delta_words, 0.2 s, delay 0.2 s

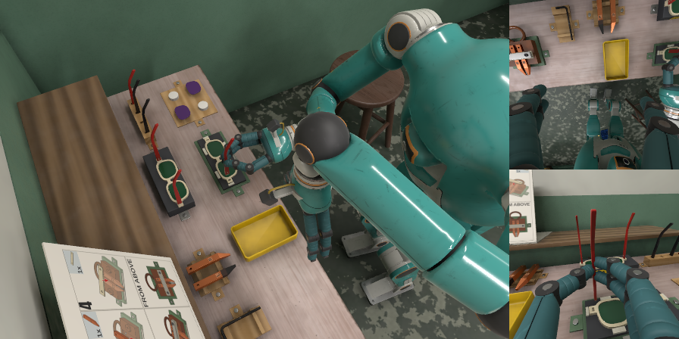R -56 832 528, -94 11 -31, -32 -1 95, 0, tips 0 -8 144, 12 6 146, -12 6 146. L 90 691 322, 0 100 0, -31 0 95, 126, tips 0 75 145, 12 -74 147, -12 -74 147. Base. Camera 934, 0 86 52, 100 0 0

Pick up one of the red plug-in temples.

R right 3 down 8 near 4 tipaway 0t500535473i500472482m500469480 L down 1 B500500500
